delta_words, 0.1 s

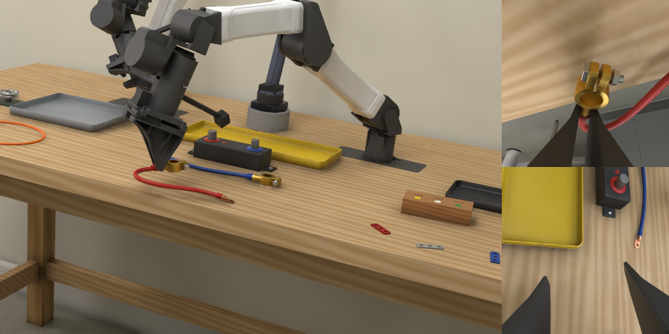R -153 401 1793, 42 75 -52, -22 -47 -86, 75. L -121 460 1426, -33 93 -15, 43 1 -90, 11. Camera 506, 3 30 95, 100 -9 0

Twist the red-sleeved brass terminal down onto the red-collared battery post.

L right 7 up 30 away 23 cw 4 close 10
